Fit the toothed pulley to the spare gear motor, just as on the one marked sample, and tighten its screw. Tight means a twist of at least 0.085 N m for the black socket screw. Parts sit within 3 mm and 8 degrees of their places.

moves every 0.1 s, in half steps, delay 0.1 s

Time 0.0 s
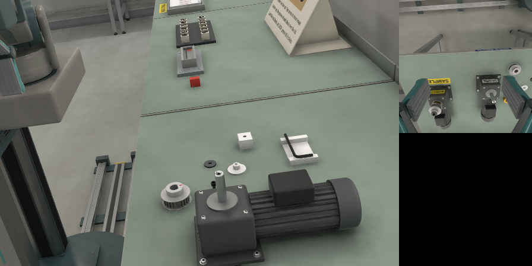C528 R439547364500600500498500600096e431499386

hold
R512500508500502500500
R533500521500504500493
R560502540500508500500
R587502557500512500493
R605506569500514500500
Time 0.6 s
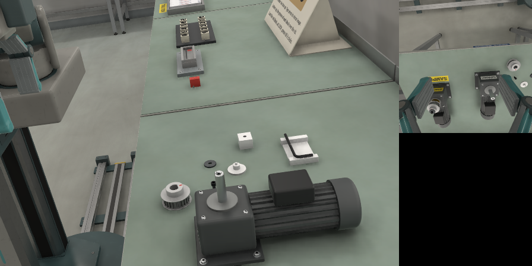C528 R445547368500600500500500600087e435499388

R617508577500516500495
R621512581500518500500
R625516584500518500496
R625520584500518500500
R624526582501518497495
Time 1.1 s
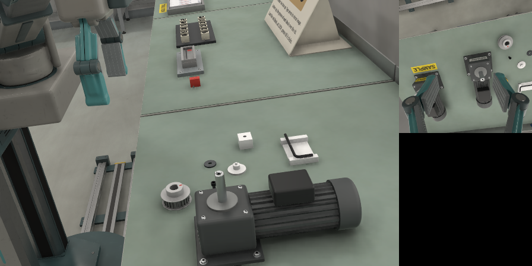C528 R469549383499600500512500599076e455501402

R623532581501520497500
R621538581501520497496
R619546580500520500500
R618554578500520500496
R612566576500520500500
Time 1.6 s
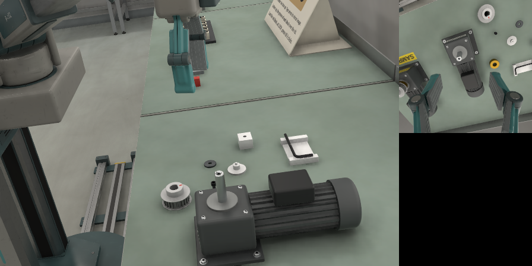C528 R494556400500600500526500597065e476507416

R608576572502520499500
R600588566501520497497
R590602560501518497496
R576614551499518498500
R561624542500516500500
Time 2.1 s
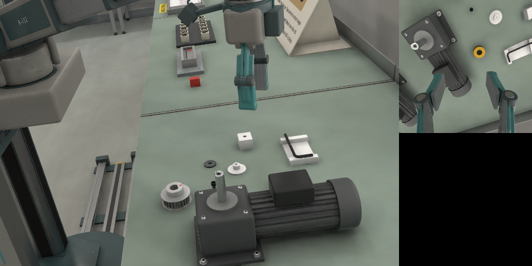C528 R514573413500600500539500592058e495520428

R544624531500514500500
R528614521500512500500
R516594513
R509570505499506498500
R503546501
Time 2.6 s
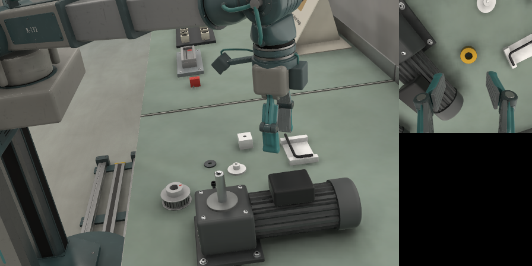C528 R522595418499600500546500589058e503541434

hold
hold
R500502500
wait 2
R500516504
R500534506503502501500
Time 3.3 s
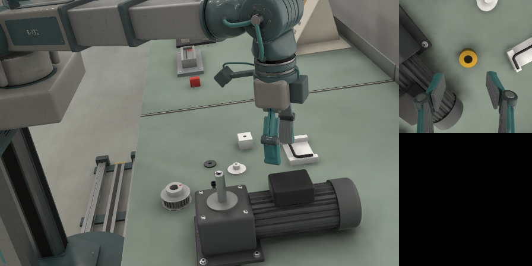C528 R522600418500600500548500588058e503546434

R501550508
R501558508
R500552506500500500500
R500538504
R498524501
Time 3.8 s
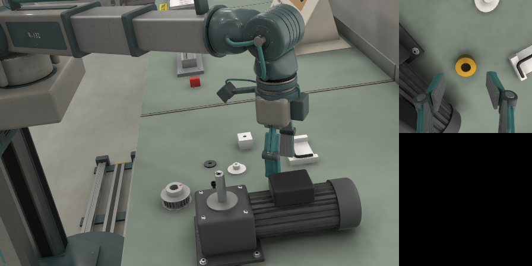C528 R522609420500600501548500587058e503554435

R500512500
hold
R500500500
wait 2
R500514500
R500526500
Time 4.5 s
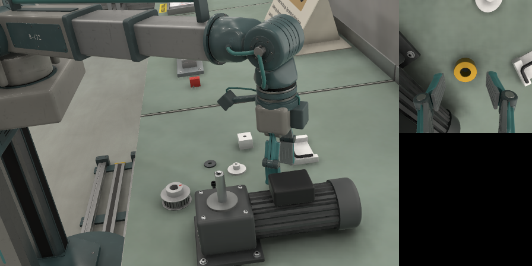C528 R522612420500600500548500588058e503556435

R500536500
R500534500
R500528500
R500522500
hold
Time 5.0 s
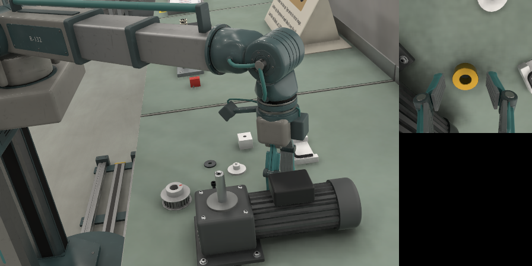C528 R522618420500600500548500588058e503561435

hold
hold
hold
R500500500500500500460
R500500500500500500460
R500500500500500500460
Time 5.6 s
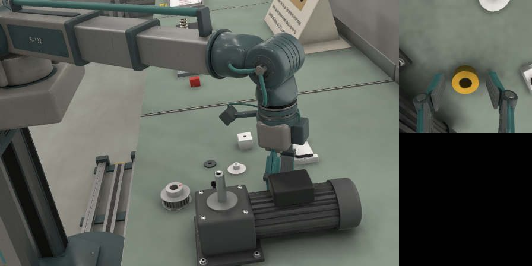C528 R522619420500600500548500588057e503563435

R500500500500500500460
R500500500500500500460
R500500500500500500490
R500500500500500500490
R500500500500500500490
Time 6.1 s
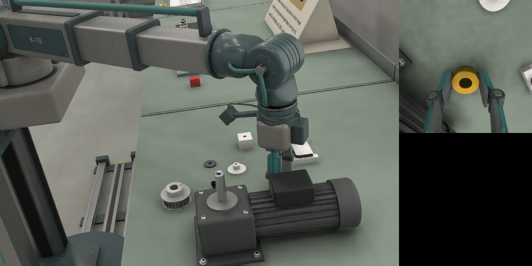C528 R522619420500600500548500588037e503563435

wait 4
R500480500500502500500
R500458500500504500500
R497424497500508500500
R492398492500514500500
R485382485500518500500
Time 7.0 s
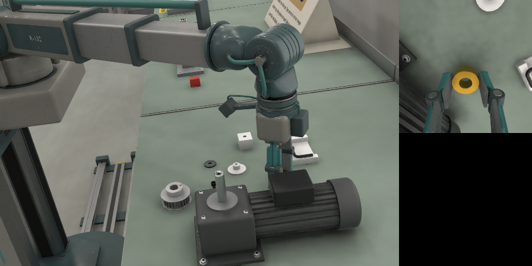C528 R522614420500600500550500587037e503558435

R477374475500520500500
R465376463500524500500
R454384452500526500500
R441400438500528500500
R430416427500528500500
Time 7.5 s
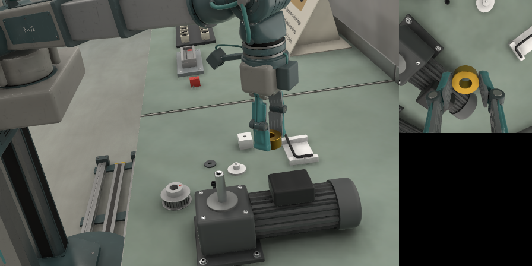C528 R517590414500600500562500578037e498537430

R422436418500528500500
R419454415500528500500
R423470422501524502500
R434484432499520503500
R451498451498514501500
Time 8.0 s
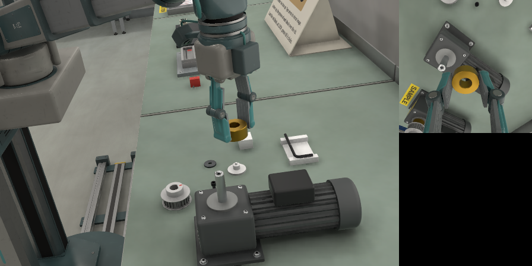C528 R502577399501600501576499565037e485526416

R467506468498510501500
R482508484
hold
R498502496500502500500
hold
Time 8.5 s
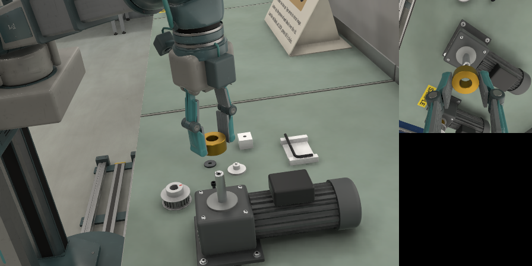C528 R495577392500600500580500560037e480526411

hold
hold
R503518501
R503536501
R503548503
R503548501
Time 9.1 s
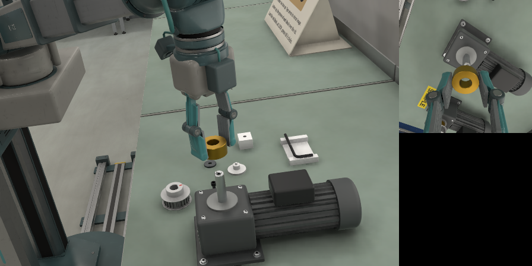C528 R495580392500600500581500559037e480528411

R501538502
R500532500
R500530500
R500530500
R500534500
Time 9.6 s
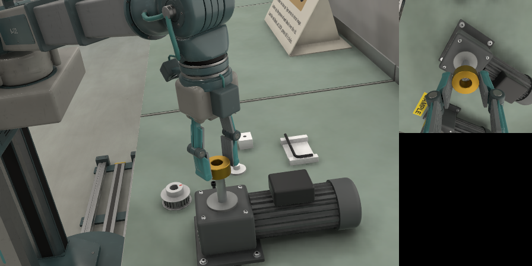C528 R496588392500600500581500559037e480535411

R500540500
R500544500
R500546500
R500538500
R500528500
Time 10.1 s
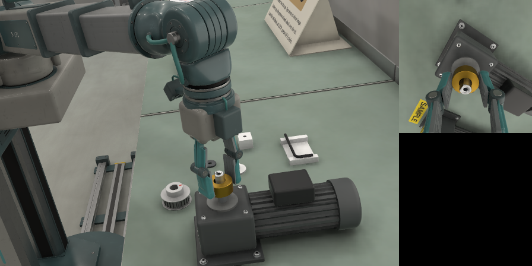C528 R496596392500600500581500559037e480542411

R500516500
hold
hold
R498502501500500500515
R498502501500500500513
